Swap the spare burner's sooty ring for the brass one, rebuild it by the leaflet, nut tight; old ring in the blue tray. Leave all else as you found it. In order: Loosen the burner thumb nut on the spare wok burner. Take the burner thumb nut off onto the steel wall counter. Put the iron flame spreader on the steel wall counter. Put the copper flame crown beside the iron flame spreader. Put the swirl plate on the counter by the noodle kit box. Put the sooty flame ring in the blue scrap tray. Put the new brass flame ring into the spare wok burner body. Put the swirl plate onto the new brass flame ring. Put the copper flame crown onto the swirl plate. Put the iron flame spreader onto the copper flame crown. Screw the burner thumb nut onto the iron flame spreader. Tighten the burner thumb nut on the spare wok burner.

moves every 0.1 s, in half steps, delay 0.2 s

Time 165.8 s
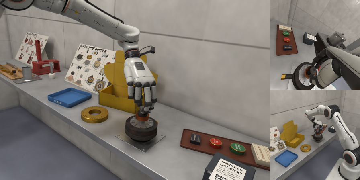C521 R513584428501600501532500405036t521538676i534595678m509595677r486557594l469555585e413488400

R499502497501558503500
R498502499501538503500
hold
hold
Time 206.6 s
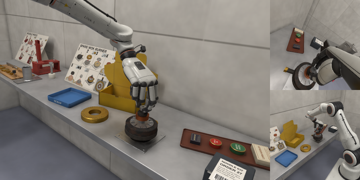C521 R513584428500600500564500423024t522546677i534591678m509591678r486557593l470556584e408481396

Rt501513496i499491498m500492498r500500496l501501496
R498498499500486500500m500493498r500500496l501501496
R501496498498464499500r500500496
R500496496498442499500t502516495m500492497r499501496l500501497
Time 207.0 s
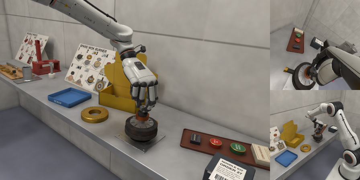C521 R513584428500600500565500424021t521547677i534589678m509588678r486557588l470557579e408481396

R499496497500424500500t502519494i499491497r499501496l500501497
R498494496501418498500t503521494m500492497r500501496l500501497
R498494496501430498500i498491497r500501497l500501497
R498494496503444499500r500502498
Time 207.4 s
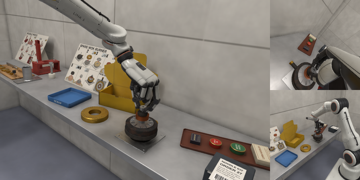C521 R513584427499600499595500470020t521546677i534588678m509587678r486558582l470558575e400472387

R499494497503450499500l500501499
R499494497503454499500r499502499
R499494497503460499500
R500494496503466499500
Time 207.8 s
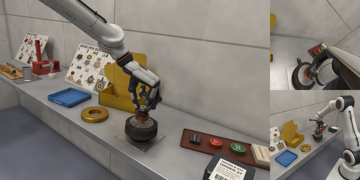C521 R513584427499600499600501506020t522547677i534588678m509588678r486559580l469559573e398470382

R499494497503470499500
R499494497501472498500
R499494497501470498500
R500494496502468501500
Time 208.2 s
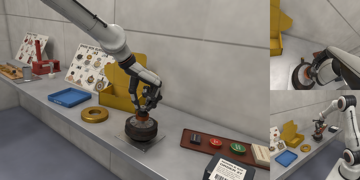C521 R513584427500600499595501531020t522547677i534589678m509588678r485560580l469559573e399469379

R500494496502468501500
R500494496502466501500
R499494497502466501500t500519494i498489497r500501499
R501494498503466499500
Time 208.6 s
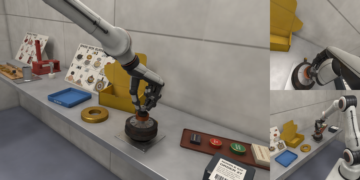C521 R513584427500600499585501553020t523547677i534589678m509588678r485560580l469559573e401470377

R501494498503464499500
R501492498502460501500
R501494498502446501500
R501494498502434501500
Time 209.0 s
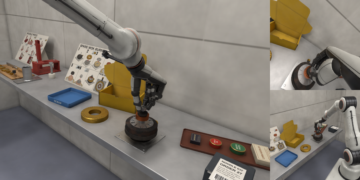C521 R513584427500600499567500574020t523547677i534590678m509588678r486561580l469560572e404472375

R501492498502428501500
R501492498499420502500
R498496499499418502500
R498498499500422504500
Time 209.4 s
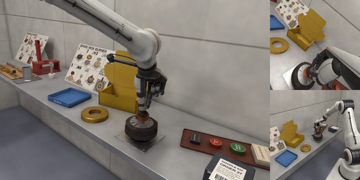C521 R514583427501600499523500597020t522547676i534589678m509588678r486561580l469560572e414478374

R498498499500426504500
R499500502500430504500
R497498501500438504500
R497498501498452503500
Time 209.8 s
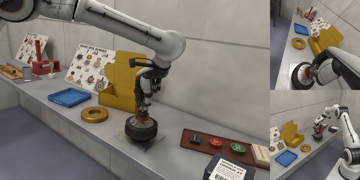C521 R514583427502600500465501594020t521548676i534589678m509588678r486561580l469560572e428494377

R496498500498474503500
R496498500498492503500
R496498500t502517495
Rt501512496i499492497m500493497
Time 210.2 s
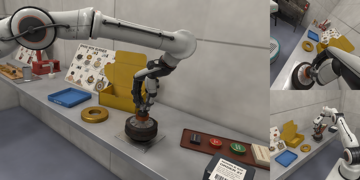C521 R514583427501600501439500579020t521548676i534589678m509588678r486561580l469560572e437510380

hold
Rt502513496
R496496500
hold
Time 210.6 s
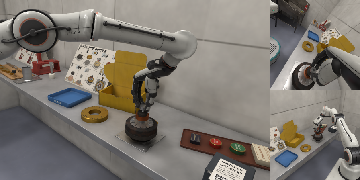C521 R514583427500600500439500579020t520546676i534588678m509588678r486561580l469560572e438512381

R496496500
hold
hold
R496492500
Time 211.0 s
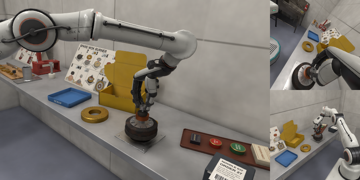C521 R514583427500600500439500579020t520546676i534588678m509588678r486561580l469560572e437511381

R496484500
R496472500t504515496
R496466500t504513497i498494499
R497468501500510500500
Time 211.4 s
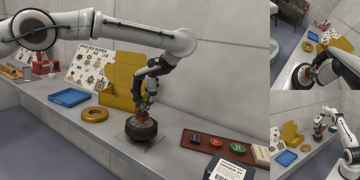C521 R514580428500600500439500579020t521546676i534588678m509588678r486561580l469560572e437511381

R501472503500522500500
R504472509500536500500t502515495i499491497
R509472520501548498500t502517495i499490497m500493497
R517480534501556498500t502519495i498490497m499492497
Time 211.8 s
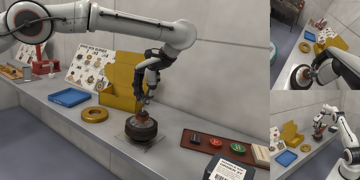C521 R514574429499600499452500588020t522546677i534589678m509588678r486561580l469560572e434504379

R523488547502560497500
R528494551502560497500
R527494553502562497500t503518494
R528496551503562495500
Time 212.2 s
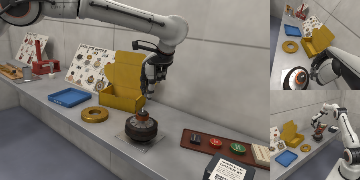C521 R519572436498600499489501599020t521547677i533589678m508588678r486561580l469560572e429496379

R527494553504560493500
R527494553503560495500
R527496553501560494500
R525500548501558494500
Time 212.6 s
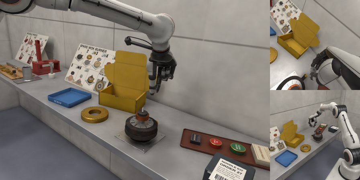C521 R525572448498600499534501594020t521547676i533589678m508588678r486561580l469559572e423490383

R520502540501554494500
R516504535500550496500
R514508534500546496500
R516510533500546496500
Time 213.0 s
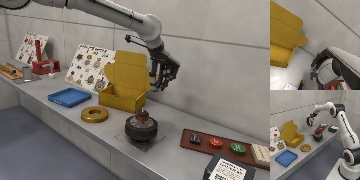C521 R530573457498600500570501571020t521547676i533589678m508588678r486561580l469559572e419487388

R513512529500548496500
R511514528499548497500
R515530530498538496500
R520558537498524496500
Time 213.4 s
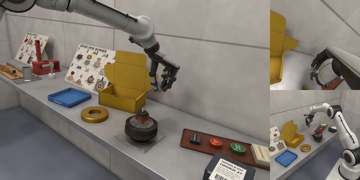C521 R534576463499600501591501542020t521547676i533589678m508588678r486561580l469559572e418489394

R518582536499512497500
R513596524
R507600511499500497500t502517495i498489497
R501600503
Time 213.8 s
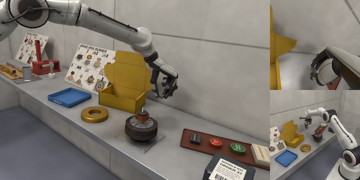C521 R538590471499600500597501526020t522547676i533589678m508588678r486561580l469559572e422499402

R498586499
R498562499
R498540499
R498528499t502515496i499491497m501493497
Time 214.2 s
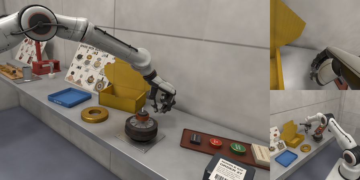C521 R539610471499600500596501526020t521547676i533589678m508588678r486561580l469559572e426508405

R498516499t501512497i499492498m501494498
hold
Rm500495498
Rt502513496
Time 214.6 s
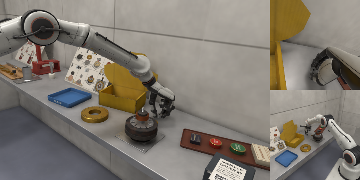C521 R539616471500600500596500526020t521546677i534588678m509588678r486561580l469559572e427512406

hold
hold
hold
hold
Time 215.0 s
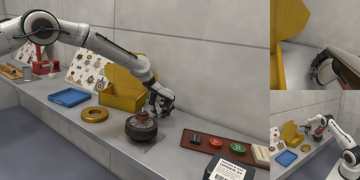C521 R539616471500600500596500526020t521546676i534588678m509588678r486561580l469559572e427512406

hold
Rt501506499i499496499m500497499
Rt500500501i500499500m500499500
Rt500499500i500501500m500501500
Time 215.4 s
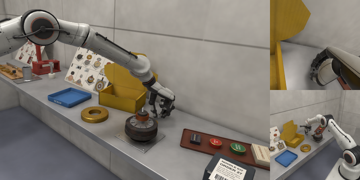C521 R539616471500600500596500526021t521546677i534588679m509588678r486561580l469559572e427512406

Rt500499499i500502500m500502500
Rt500499499i500503500m500503500
Rt500498500i500503500m500503500
Rt501492500i500507500m500508500r500500504l501497503
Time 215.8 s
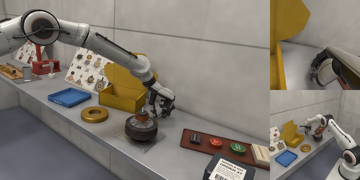C521 R539615471500600500596500526025t520544677i534590679m509590678r486561580l469559572e427512406

Rt501490500i500508499m500508499r500499506l500498504
Rm500506500r500495507l501498508
R499498497r500498507l501499505
Rr500499507
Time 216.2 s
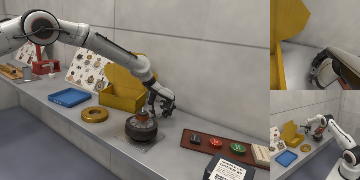C521 R539615471500600500596500526043t521534677i534599678m509599678r486558586l469557578e427511406

R498498499l500500502
R497488501r500500503l500500502
R498470499l500500502
R498448499r500500501l501500502
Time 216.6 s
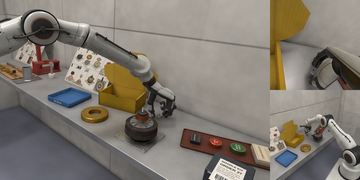C521 R539615471500600500596500526045t521533676i534600678m509600678r486557592l469556581e427512406

R498430499
R498428499l501499502
R498444499
R497468498
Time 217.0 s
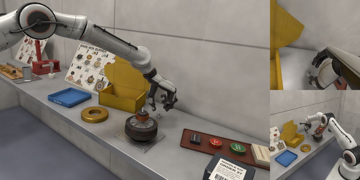C521 R539604471501600500596499526045t521533676i534600678m509600678r486557594l470556584e425507405

R497486498
R498494499
hold
hold
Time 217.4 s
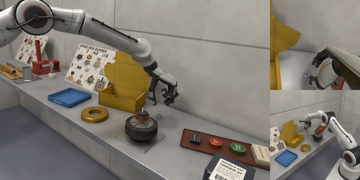C521 R539598471500600500596500526045t521533676i534600678m509600678r486557594l470555585e424504404

Rt500499500i499502501m499499499
Rt500488502i498514503m498487492
Rt500471503i495531503m498469469
Rt501464500i494540498m500469448
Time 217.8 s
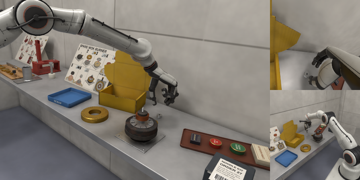C521 R539598471500600500596500526049t521530677i533605680m508595675r486557594l470555585e424504404

Rt500467496i492530495m502481445
Rt500479496i492516496m501494469
Rm500497489
Rm500499493
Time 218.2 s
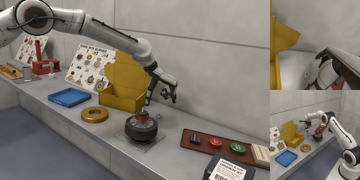C521 R539598471500600500596500526092t521491676i525646677m509563615r486557594l470555585e424504404

hold
R497488498503504499500t500510501i500495501
R495472497507514497500t500512501i500490501
R492450490513528494500t500512501i500489501
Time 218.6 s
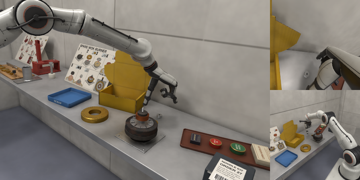C521 R539598471500600500597500526098t521485675i521647677m509561606r486557594l470555585e424504404

R488434481519540492500t500512500i500491499
R481430470521548492500t500513500i500491499
R474440461521548492500t500512500i500490500
R469452454521548492500t500512500i500488500
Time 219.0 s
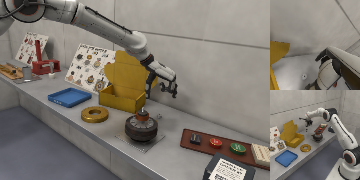C521 R538587469506599511600493502072t521503677i521631678m509561605r486557594l470555585e419496402

R464466443521550492500t500511500i500488500
R458476433521550492500t500509496i500488495
R451488422523550493500t500508492i500488486
R446496412523552493500t501509485i502488480
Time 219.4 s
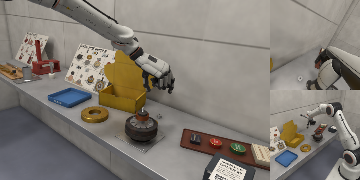C521 R531577457522594525591489459046t521520676i521613677m509561605r486557594l470555585e406479396

R442502405523556493500t501506488i501496490
R441506404523556493500t500503491i501497493
R448518415520550493500t501507493i501495497
R458532430517542494500t501504495i501498497
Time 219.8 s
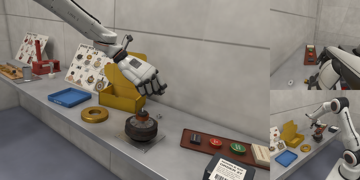C521 R520576438540586530567495426031t523529660i523602659m509561605r486557594l470555585e396470389

R475538460508526498500
R489534484
R498524496499502502500t500500499
R497514498
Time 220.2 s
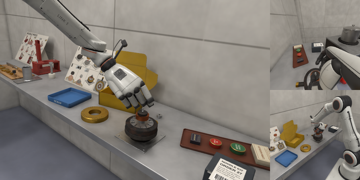C521 R514581428549582529550500414026t523533655i524600656m509561605r486557594l470555585e394469388

R497506498
hold
hold
hold
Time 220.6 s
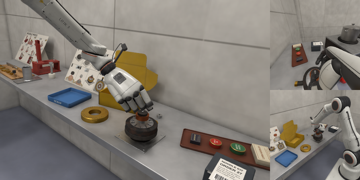C521 R514585428549583528550500414026t523533654i524600656m509561605r486557594l470555585e396470389

R498510499
R498522499
R498526499
R498524499
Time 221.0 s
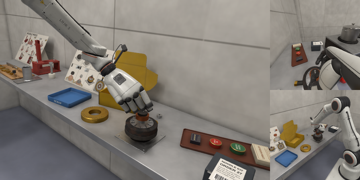C521 R514586428548583528550500413026t523533654i524600656m509561605r486557594l470555585e396471389

R497522498
R497520498
R498512499
hold
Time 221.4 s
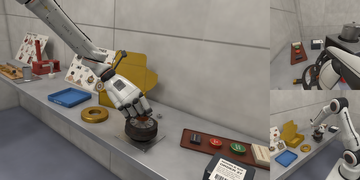C521 R514592428548583528550500414026t523533654i524600656m509561605r486557594l470555585e399473391

R498498499
hold
hold
Rt501506500i500496500
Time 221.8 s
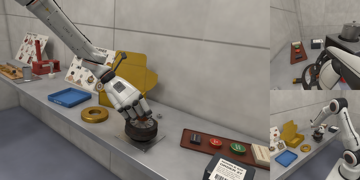C521 R514593428548583528550500413026t523533654i524600656m509561605r486557594l470555585e400473392

hold
Ri500496500
Rt500502500i500496500
Ri500501500
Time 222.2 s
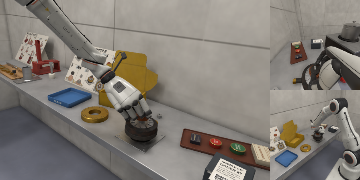C521 R514593428548583528550500414019t524539654i524597656m509561605r486557594l470555585e400473392

Rt500500499i501498499
Rt500507497i501491497m500501497r500500497l500501497
Rt501513495i502484494m500500495r500500496l501500496
Rt501515495m500500495r500500496l501501496
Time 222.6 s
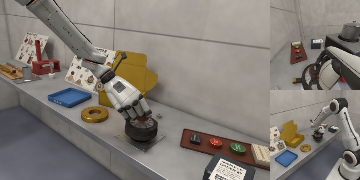C521 R514593428548583528550500414018t524539654i524595656m509562604r486557593l470555584e399473392

Rt501510496i502489496m500500495r500500496l501501496
Rt500507497i501492497m500500496r500500496l501501496
Rm500500496r500501496
R498496499m500500496r500501496l500501497
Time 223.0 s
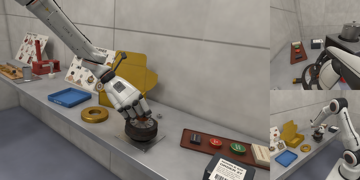C521 R514593428548583528550500414018t524539654i524595656m509562598r486557588l470557579e399473392

R498488499t501509497i502490497m501500496r500501496l500501497
R498476499m501500496r499501496l500501497
R499462497m500501496r499501497l500501497
R498456499
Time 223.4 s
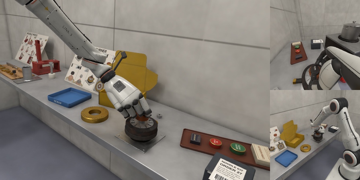C521 R514592428548583528550500414018t524539654i524594656m509562593r486558583l470558575e399473391

R498456499m500502498r500502498l500501499
R499458497500496500500
R500456496500490500500t501512496i502489495r500502499
R502444489500480500500t501514495i502487494
